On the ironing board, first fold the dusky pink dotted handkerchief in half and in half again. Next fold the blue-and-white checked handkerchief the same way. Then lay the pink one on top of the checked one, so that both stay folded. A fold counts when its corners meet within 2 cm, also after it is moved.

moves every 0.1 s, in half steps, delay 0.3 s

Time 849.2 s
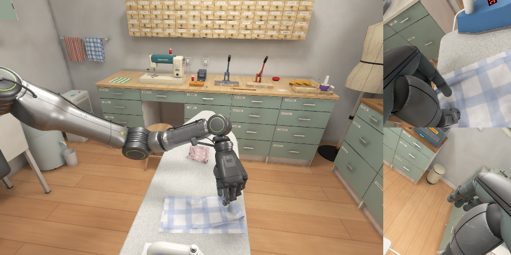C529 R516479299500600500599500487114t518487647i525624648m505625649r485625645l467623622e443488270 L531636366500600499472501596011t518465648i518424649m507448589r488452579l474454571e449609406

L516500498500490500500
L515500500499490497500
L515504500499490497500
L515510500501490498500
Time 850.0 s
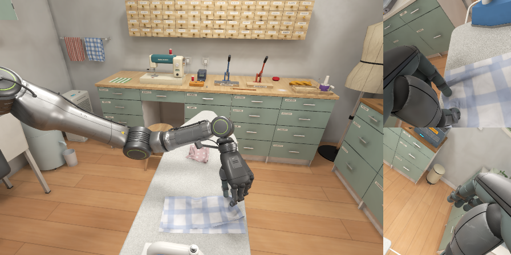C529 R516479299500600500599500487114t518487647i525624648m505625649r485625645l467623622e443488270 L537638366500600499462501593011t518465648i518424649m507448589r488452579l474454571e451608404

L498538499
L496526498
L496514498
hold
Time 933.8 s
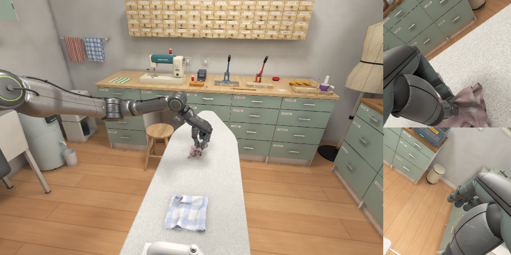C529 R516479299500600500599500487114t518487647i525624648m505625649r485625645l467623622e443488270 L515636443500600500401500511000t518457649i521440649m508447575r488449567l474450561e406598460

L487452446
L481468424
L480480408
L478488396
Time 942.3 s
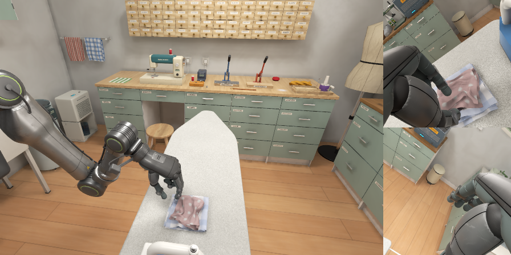C529 R516479299500600500599500487114t518487647i525624648m505625649r485625645l467623622e442487270 L486630361514599498402514513013t518466648i518422649m508448588r488452578l475453571e407645393

L495502491513514466500
L495502491515516461500
L494504493517516457500
L496504494518518455500
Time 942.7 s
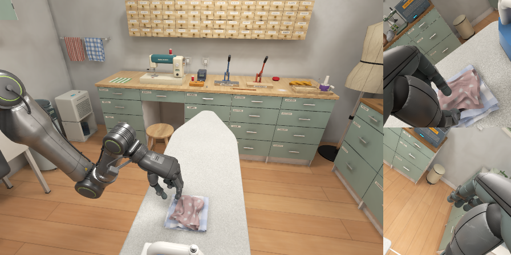C529 R516479299500600500599500487114t518487647i525624648m505625649r485625645l467623622e442487270 L486630361519598500403519516013t518466648i518422649m508448588r488452578l475453571e405646392

L496504494518518455500
L496504494518518455500
L496506494516518454500
L496506494516518454500
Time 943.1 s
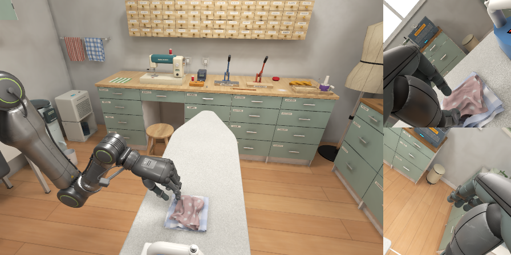C529 R516479299500600500599500487114t518487647i525624648m505625649r485625645l467623622e442487270 L487631360541591506412538527013t518466648i518422649m508448588r488452578l475453571e390651385

L498506495516518454500
L498506495518518455500
L498508495517518457500
L497508497515518456500
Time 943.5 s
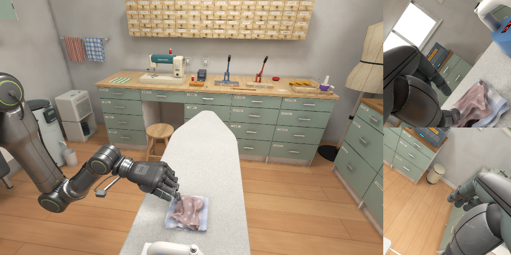C529 R516479299500600500599500487114t518487647i525624648m505625649r485625645l467623622e442487270 L488631360562578509426554540013t518466648i518422649m508448588r488452578l475453571e374654382

L497508497513516460500
L498506499512514464500
L498502499509510475500
hold
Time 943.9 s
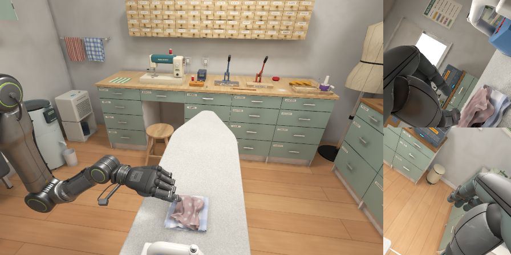C529 R516479299500600500599500487114t518487647i525624648m505625649r485625645l467623622e442487270 L489632359579561509444565552013t518466648i518422649m508448588r488452578l475453571e361655382

hold
hold
hold
hold
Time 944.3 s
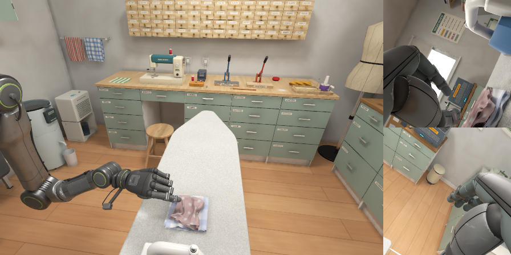C529 R516479299500600500599500487114t518487647i525624648m505625649r485625645l467623622e442487270 L489632359586550507455568558013t518466648i518422649m508448588r488452578l475453571e356654384

L517496510507506499500
L538492523512514499500
L559488535518520499500
L570486544522524501500
L576482547524526500500
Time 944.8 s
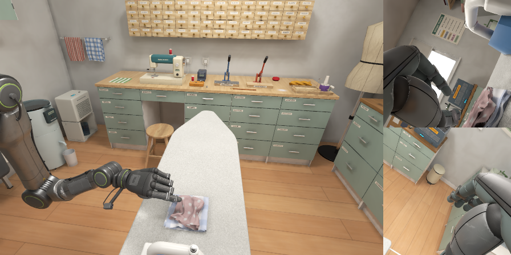C529 R516479299500600500599500487114t518487647i525624648m505625649r485625645l467623622e442487270 L490632359587550506457568559013t518466648i518422649m508448588r488452578l475453571e356654386

L575482548526526501500
L570480544524524500500
L562482538520522500500
L542486528513514499500
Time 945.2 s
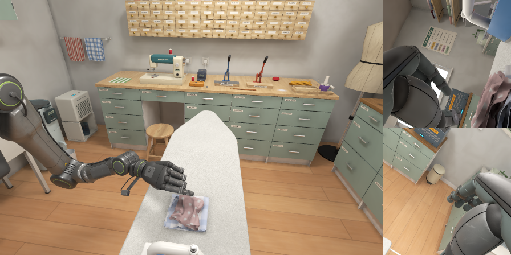C529 R516479300500600500599500487114t518487647i525624648m505625649r485625645l467623622e442487270 L501630366587549501465560572013t518466648i518422649m508448588r488452578l475453571e370650407

hold
hold
hold
hold
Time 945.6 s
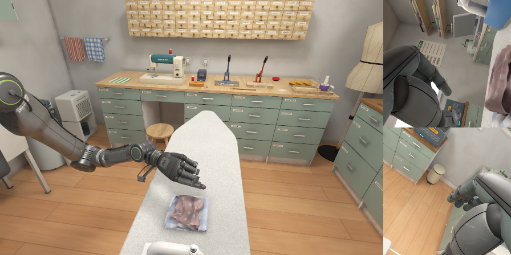C529 R516479299500600500599500487114t518487647i525624648m505625649r485625645l467623622e443488270 L511628372587550496473553581013t518466648i518422649m508448588r488452578l475453571e384642423

hold
L490502493508508508500
L483506490513516515500
L475508487522522520500
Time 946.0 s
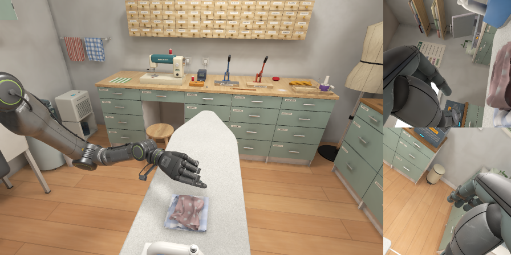C529 R516479299500600500599500487114t518487647i525624648m505625649r485625645l467623622e443488270 L511628372587550496474552581013t518466648i518422649m508448588r488452578l475453571e385641424

L471512487526526525500
L467512485527528527500
L465514485528528530500
L466512483528528530500
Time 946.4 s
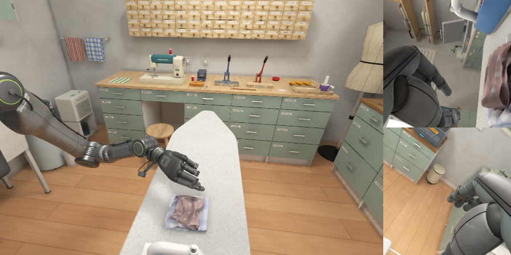C529 R516479299500600500599500487114t518487647i525624648m505625649r485625645l467623622e442488270 L509629371583556494477544587013t518466648i518422649m508448588r488452578l475453571e387639427

L468514484528528530500
L468512484528530530500
L468514484528530530500
L468514484528530530500
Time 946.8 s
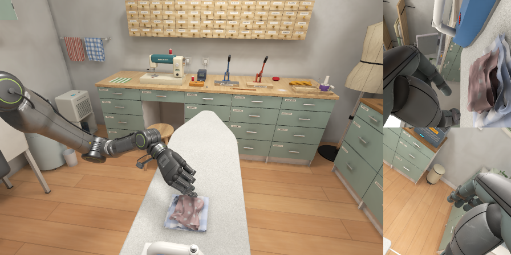C529 R516479299500600500599500487114t518487647i525624648m505625649r485625645l467623622e442488270 L503633369572569492484527595013t518466648i518422649m508448588r488452578l475453571e393635430

L469514482526528529500
L471512483525526528500
L474510484522522525500
L481506489516516518500
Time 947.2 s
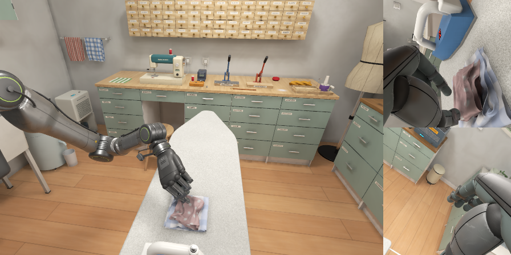C529 R516479299500600500599500487114t518487647i525624648m505625649r485625645l467623622e442488270 L498636366559580493497511599013t518466648i518422649m508448588r488452578l475453571e402633429

hold
hold
hold
hold
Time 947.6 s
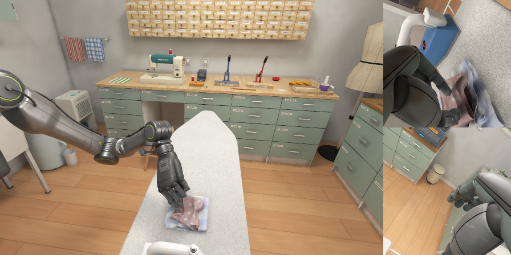C529 R516479299500600500599500487114t518487647i525624648m505625649r485625645l467623622e442488270 L494638364548588496508501600013t518466648i518422649m508448588r488452578l475453571e410632424

hold
L499506497
L499514497498498499500
L499522497496498500500
L498524499
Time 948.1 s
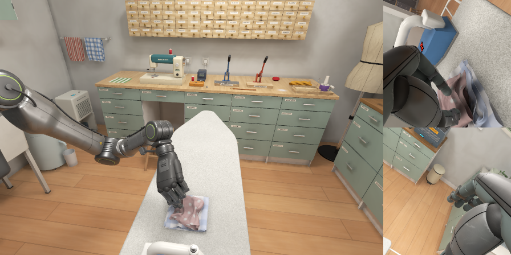C529 R516479299500600500599500487114t518487647i525624648m505625649r485625645l467623622e442488270 L494638364547588496509500600013t518466648i518422649m508448588r488452578l475453571e411632423

L498524499496498500500
L499522497
L499516497498498499500
hold
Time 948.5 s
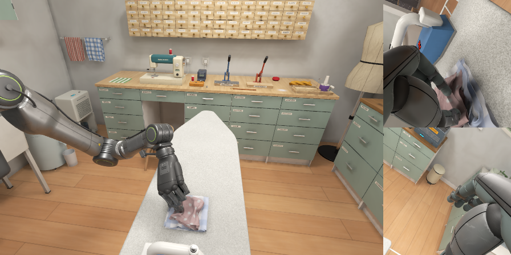C529 R516479299500600500599500487114t518487647i525624648m505625649r485625645l467623622e442488270 L494642364547588495508502600013t518466648i518422649m508448588r488452578l475453571e409633423

hold
hold
hold
L496500494507496499500t500497500i500504500
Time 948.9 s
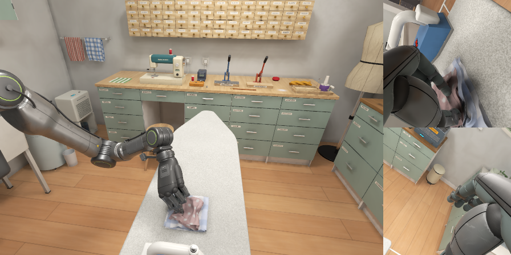C529 R516479299500600500599500487114t518487647i525624648m505625649r485625645l467623622e442488270 L494644364547588494507503600013t518466648i518422649m508448588r488452578l475453571e408635422

L496502489512494499500t500496500i500506500
L497500488512494499500t500496500i500506500
L497498488509496500500t500496500i501506500
L498498490t500496500i501506500
L498498490t500496500i501506500
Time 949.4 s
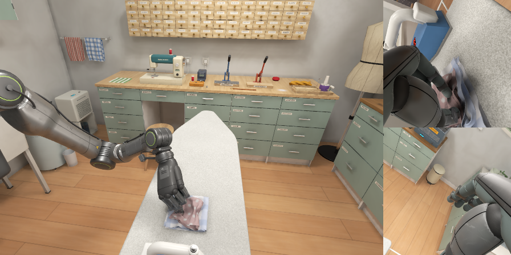C529 R516479299500600500599500487114t518487647i525624648m505625649r485625645l467623622e442488270 L494645364547588498505499600008t518463648i518427650m508448588r488452578l475453571e407635420

L498498490t500496500i501506500
L498498490t500495500i501507499
L498498490t500495500i501507499
L497498492t500495500i501506499
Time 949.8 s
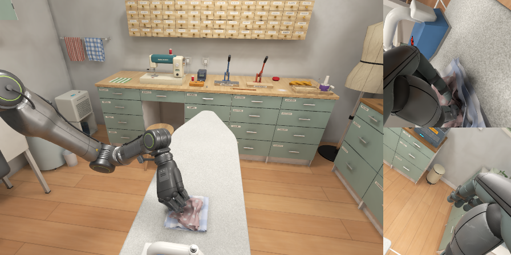C529 R516479299500600500599500487114t518487647i525624648m505625649r485625645l467623622e442488270 L494645362547588501504497600000t518459648i519434650m508448588r488452578l475453571e408637417

Lt500493500
L497498497t500492499
Lt501490497i501507498
L499496497t501484495i501513496m500500497r500500497l500500497
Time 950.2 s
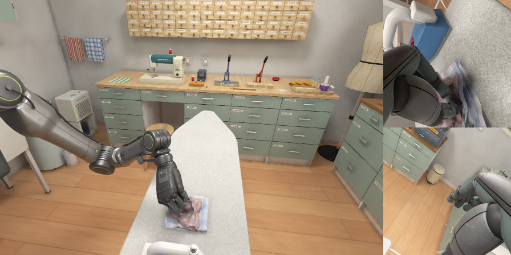C529 R516479299500600500599500487114t518487647i525624648m505625649r485625645l467623622e442488270 L494645361547588501504497600000t518457649i520439650m508448588r488452578l475453571e409637415

L501488498499500502500t502480493i503517493m500500496l501500497
L503476497497502503500m500500496r500500496l501499497
L504468500495502507500m500500496r500500497l501499497
L504466500495502507500i499517493m500500496r500500497
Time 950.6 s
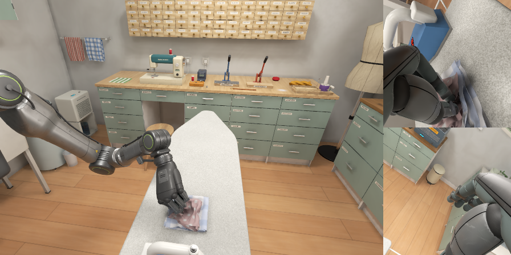C529 R516479299500600500599500487114t518487647i525624648m505625649r485625645l467623622e442488270 L494645361547588501504497600000t517456649i520439649m508448586r488452576l474453569e409638415

L503474499m500500496r500500497l500500497
Lm500500496r500499497
Lm500500496r500499497l500499497
Lm500500497r499499497
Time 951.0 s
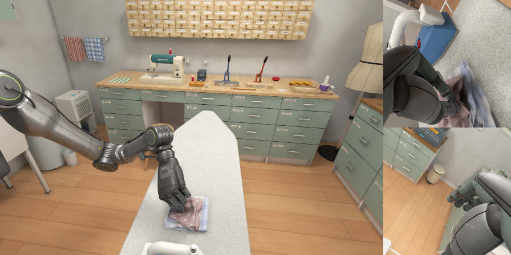C529 R516479299500600500599500487114t518487647i525624648m505625649r485625645l467623622e442488270 L495641361544590499505499600000t517455649i520438650m508448581r489452572l475452565e412635417

Lm500499498r499499497l500499498
Lm500499498l500499498
L498498499r500498498
L503502503499502497500
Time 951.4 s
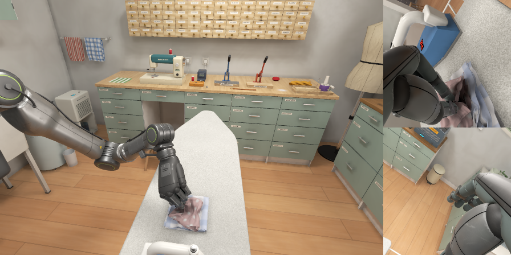C529 R516479299500600500599500487114t518487647i525624648m505625649r485625645l467623622e442488270 L495640361544590498505500600000t516455649i520438650m508448576r488451568l475451562e413634417

L509508510501500494500
L509514510
L506518507502498495500
L502520501504498495500
L501520498505498498500
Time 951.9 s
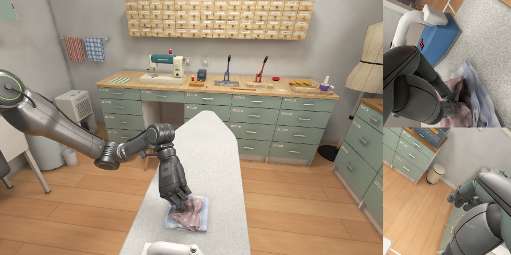C529 R516479299500600500599500487114t518487647i525624648m505625649r485625645l467623622e442488270 L496640361545589498505500600000t516455649i520438650m508447574r488449566l474450560e413634418

L499516497505498498500
hold
hold
hold
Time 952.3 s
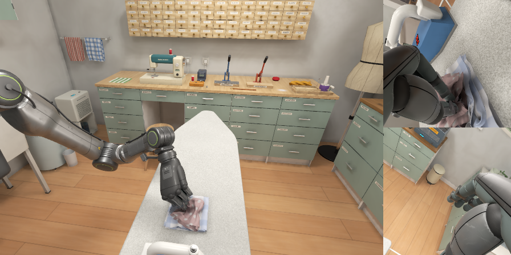C529 R516479299500600500599500487114t518487647i525624648m505625649r485625645l467623622e442488270 L497643362547588500504498600000t516455649i520438650m508447574r488449566l474450560e411635417

hold
hold
L498498499t503482494
L499498502t502489496i502510496m500500503r500501502l501501502
L499498506497502501500t502502499i500494500m500501507r500501504l501501504
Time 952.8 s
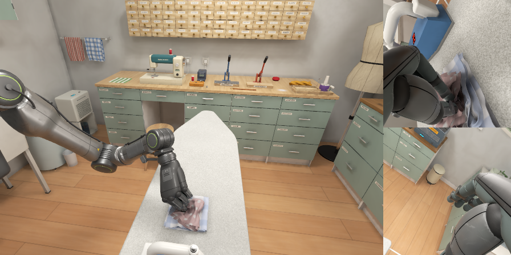C529 R516479299500600500599500487114t518487647i525624648m505625649r485625645l467623622e442488270 L497645362547588501504497600000t516454649i520438650m508447574r488449566l474450560e410636416

L499498508t501511499i498484500m500501512r500502510l501503508
L500498511496502500500t501513500i498483500m500502509r500502506l500502505
L499498513i498489500m499500506r500500503
L499498513496502500500t500504500r500500502l500500502
L497498512i500500499
